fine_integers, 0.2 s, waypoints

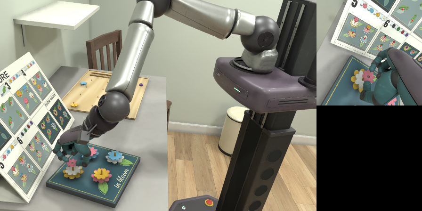R 643 80 881, 1 2 -100, 82 -57 -1, 13, tips 18 27 107, 18 65 108, 6 44 66, -10 42 59, -21 41 53. Base. Camera 660 720 1429, -33 -82 -48, -94 31 11
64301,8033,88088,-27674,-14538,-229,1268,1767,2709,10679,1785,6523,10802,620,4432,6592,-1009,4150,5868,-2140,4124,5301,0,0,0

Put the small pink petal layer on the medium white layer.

64241,8003,87856,-27583,-14490,-395,0,1692,2930,10506,1762,6112,10626,618,4451,6659,-1055,4182,5939,-2091,4134,5288,-5,-14,1
